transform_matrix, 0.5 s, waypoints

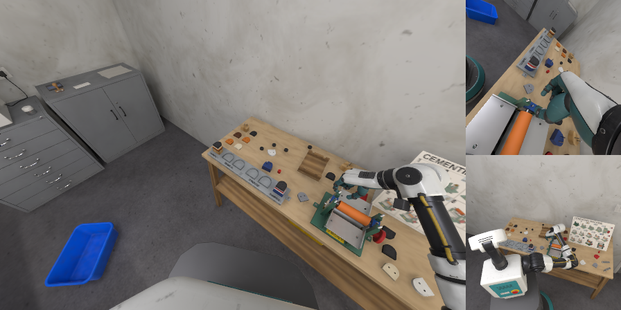R 428 -348 183, 1 -3 -100, 51 86 -2, 17, tips 15 24 124, 15 68 125, 7 44 68, -10 41 60, -22 39 55. Base. Camera 69 9 727, 65 13 -75, 19 -98 0
matrix: -0.861 0.509 0.008 0.428 0.508 0.861 -0.029 -0.348 -0.021 -0.021 -1.000 0.183; gripper: 0.017; thumb: 0.015 0.024 0.124; index: 0.015 0.068 0.125; middle: 0.007 0.044 0.068; ring: -0.010 0.041 0.060; little: -0.022 0.039 0.055
base: 0.000 0.000 0.000

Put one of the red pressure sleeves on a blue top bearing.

matrix: -0.861 0.509 0.005 0.428 0.508 0.861 -0.026 -0.348 -0.017 -0.020 -1.000 0.192; gripper: 0.019; thumb: 0.015 0.022 0.125; index: 0.015 0.073 0.126; middle: 0.006 0.044 0.075; ring: -0.010 0.040 0.066; little: -0.021 0.039 0.057
